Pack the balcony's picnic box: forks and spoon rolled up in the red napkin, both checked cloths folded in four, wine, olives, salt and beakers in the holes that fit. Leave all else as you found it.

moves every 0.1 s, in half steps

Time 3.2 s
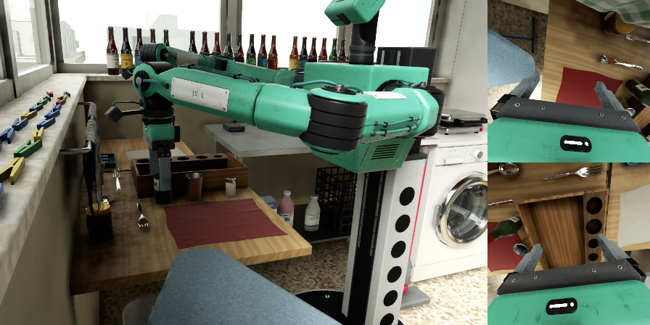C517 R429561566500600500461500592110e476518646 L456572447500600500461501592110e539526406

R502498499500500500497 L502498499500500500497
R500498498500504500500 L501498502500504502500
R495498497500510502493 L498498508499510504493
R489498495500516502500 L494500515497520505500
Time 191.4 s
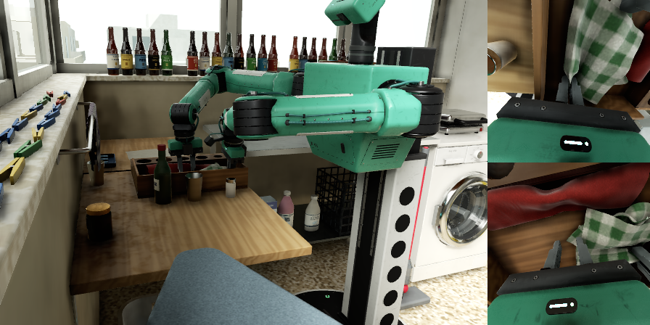C517 R456608563506600502594494534030e476528649 L492609563495599513466486593005e509536466

R503522497
R502514499
R502508500
R502504500
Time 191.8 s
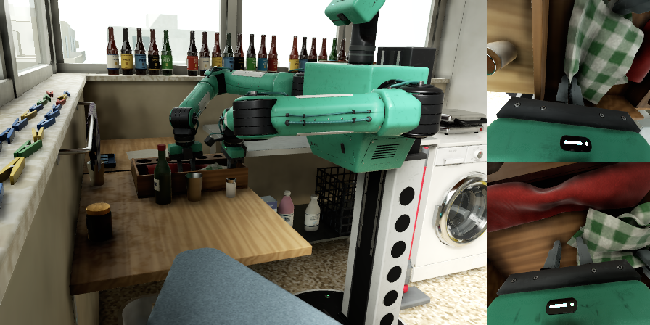C517 R456611563506600502594494534030e475530648 L492609563495599513466486593005e509536466

R502504499
R502504499500500500495
R504504501
R506504501500500500495
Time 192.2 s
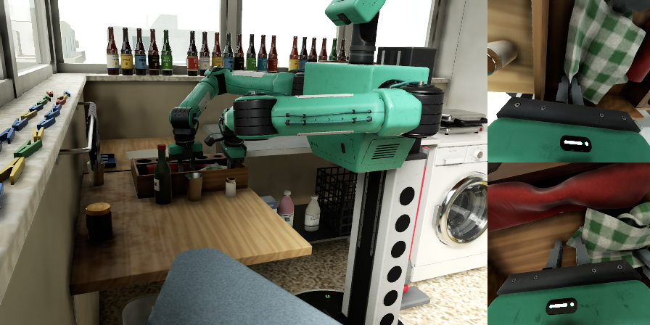C517 R456611563506600503594493534020e475530648 L492609563495599513466486593005e509536466

R506504501500500498500
R506504501500500498495
R508502502
R508502502500500500496
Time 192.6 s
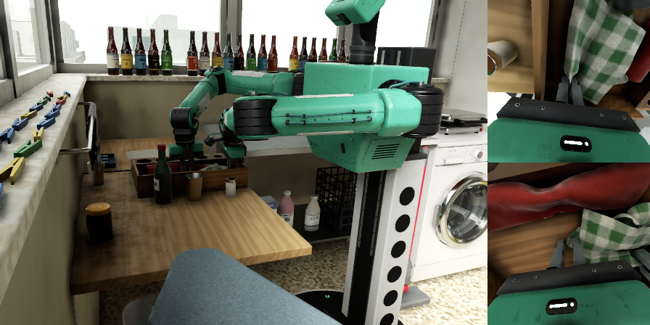C517 R457611564508600503594492534012e475530648 L492609563495599513466486593005e509536466

R508504502500500498500
R508504502500500498497
R510502502
R508502502500500498497
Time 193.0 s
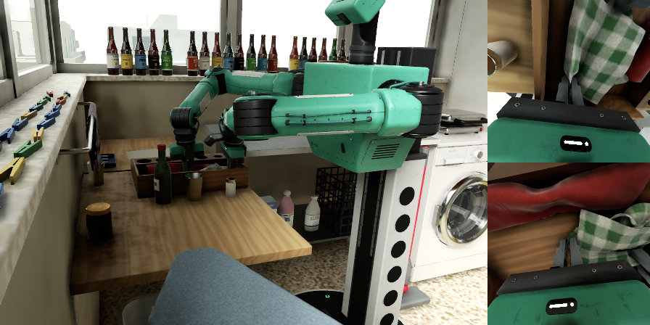C517 R458611564509600503593491534002e476530648 L492609563495599513466486593005e509536466

R510502502
R508502502502500499504
R508502502502500499497
hold
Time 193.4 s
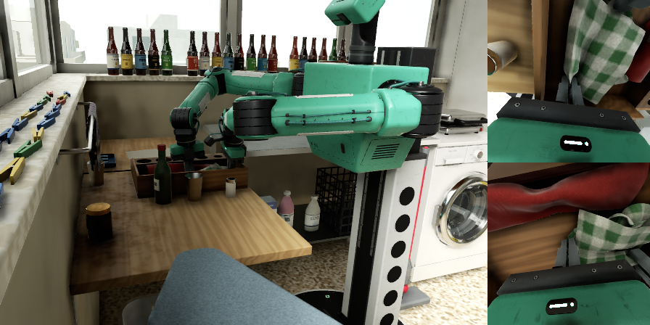C517 R458611564510599504593489534001e475530648 L492609563495599513466486593005e509536466

hold
hold
hold
R506502501500500500504
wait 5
R504500501
R502496499
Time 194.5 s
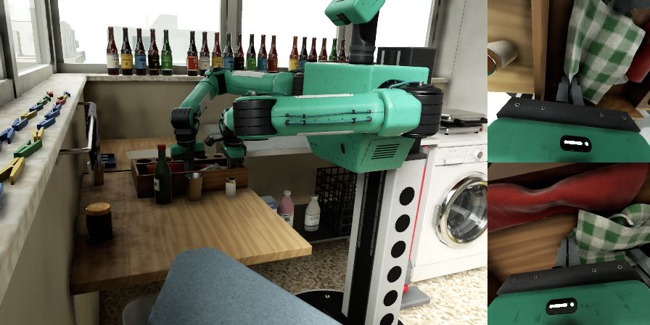C517 R458611564510599504593489534002e476530648 L492609563495599513466486593005e509536466

R501494496
R501490494e496490493
R500490490
R500492484
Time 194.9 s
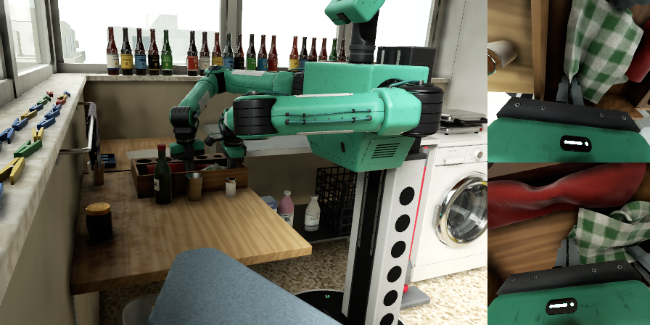C517 R458610563510599504593489534002e475528647 L492609563495599513466486593005e509536466

R500496475
R501498467
R502498466
R503498468
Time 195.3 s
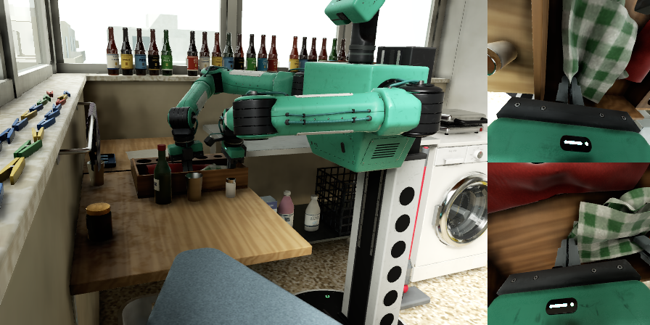C517 R458609557510599504593489534002e472528642 L492609563495599513466486593005e509536466

R507498471
R509498471
R509498471
R509498471
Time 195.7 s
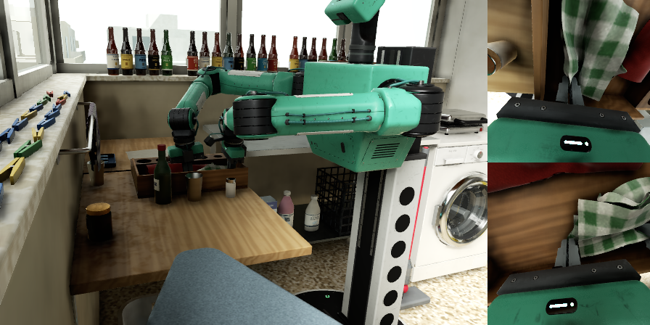C517 R459610551510599504593489534002e469529637 L492609563495599513466486593005e509536466

R508498475
R506498483
R504498491
hold
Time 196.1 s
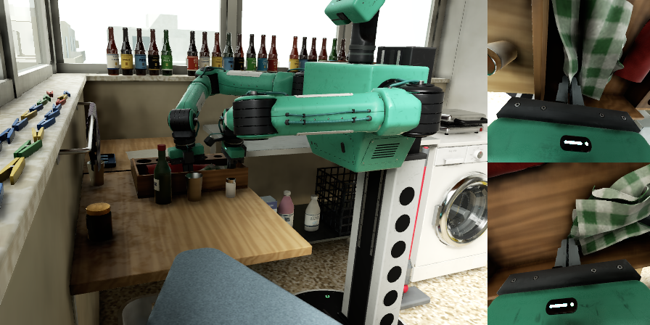C517 R460610548510599504593489534002e468529634 L492609563495599513466486593005e509536466

hold
hold
hold
hold
hold
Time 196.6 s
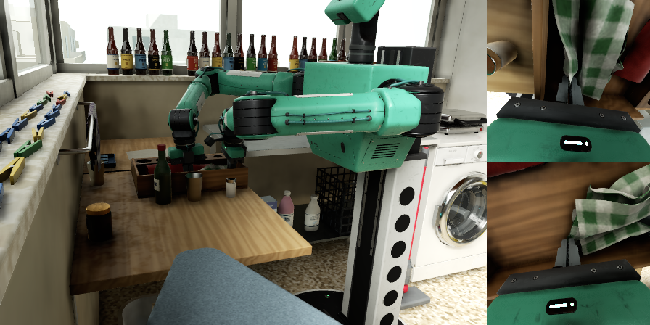C517 R460610548510599504593489534002e468529634 L492609563495599513466486593005e509536466

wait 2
R502492500 L502496500
R500486500 L502492500
R499478504 L501484504502500500500
R501472506 L501476506
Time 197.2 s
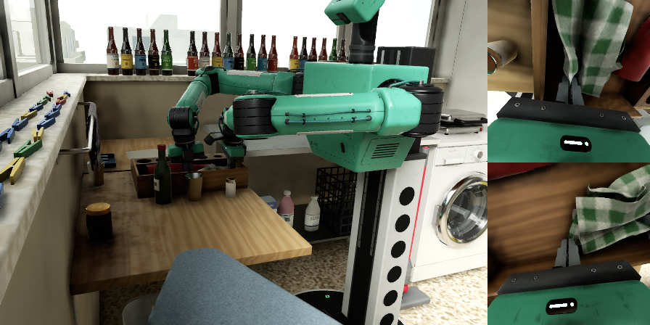C517 R459607548510599504593489534002e468528634 L492608563495599513466486593004e509536466

R500466510e506480510 L501468506503500503500
R499462512 L500464508
R499456514 L500462510506500501500
R496452518 L497456514506500501500
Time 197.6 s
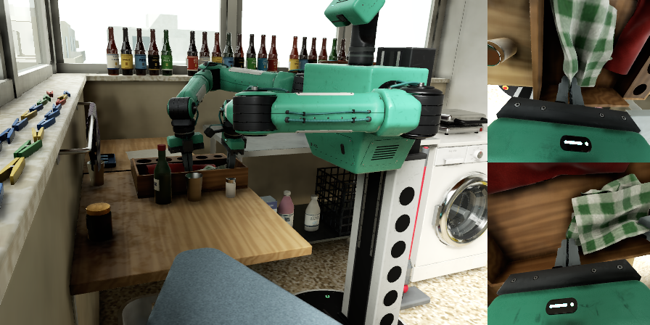C517 R459600551510599504593489534002e470524638 L492601565494599516466483593004e509533466

R495450521 L496454518507500504500
R495448523 L495450519507500504500e501478504
R494448527 L495450521508500502500
R492446527 L493450521508500502500
